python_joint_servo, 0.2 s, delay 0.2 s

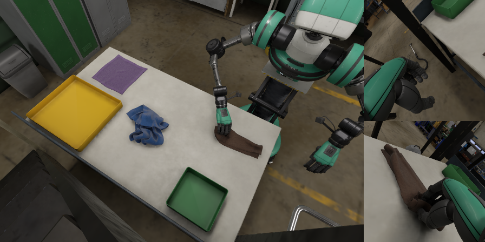R joints 34 50 -42 110 62 -42 -10, 510 -108 21, 18 20 -96, 64 72 27, 9, tips 16 38 122, 21 62 124, 4 63 124, -13 62 122, -28 64 109. L joints 25 54 -4 125 48 -90 30, 480 295 150, -2 -1 -100, -100 0 2, 41, tips 15 -19 124, 21 -75 125, 4 -74 125, -13 -75 122, -28 -77 109. Torso joints 230. Base. Camera 1090 26 1044, -40 -30 -86, -62 79 1
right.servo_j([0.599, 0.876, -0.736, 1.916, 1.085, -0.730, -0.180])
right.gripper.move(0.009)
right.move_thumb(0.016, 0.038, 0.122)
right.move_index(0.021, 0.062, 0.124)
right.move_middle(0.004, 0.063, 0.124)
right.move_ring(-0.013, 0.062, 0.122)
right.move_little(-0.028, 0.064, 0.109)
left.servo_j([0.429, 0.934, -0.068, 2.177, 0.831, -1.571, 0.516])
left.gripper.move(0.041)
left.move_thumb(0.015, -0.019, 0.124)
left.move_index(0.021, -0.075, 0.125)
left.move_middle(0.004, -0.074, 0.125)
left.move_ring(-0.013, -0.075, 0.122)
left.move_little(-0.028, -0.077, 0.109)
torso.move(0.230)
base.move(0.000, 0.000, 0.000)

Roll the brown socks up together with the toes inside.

right.servo_j([0.599, 0.866, -0.742, 1.904, 1.078, -0.728, -0.183])
right.gripper.move(0.000)
right.move_thumb(0.017, 0.047, 0.119)
right.move_index(0.021, 0.054, 0.123)
right.move_middle(0.004, 0.059, 0.124)
right.move_ring(-0.013, 0.057, 0.122)
right.move_little(-0.028, 0.059, 0.109)
left.servo_j([0.431, 0.933, -0.070, 2.175, 0.831, -1.571, 0.515])
left.gripper.move(0.040)
left.move_index(0.021, -0.074, 0.125)
left.move_middle(0.004, -0.075, 0.125)
